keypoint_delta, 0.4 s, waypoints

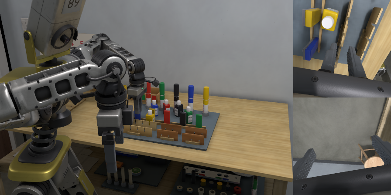R -86 397 629, 0 100 0, 6 0 100, 110. L -59 601 1298, 0 100 0, -36 0 -93, 22. Base. Camera 1524, -1 38 92, 100 4 0

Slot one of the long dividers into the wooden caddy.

R500500500 L500554500 B500500500
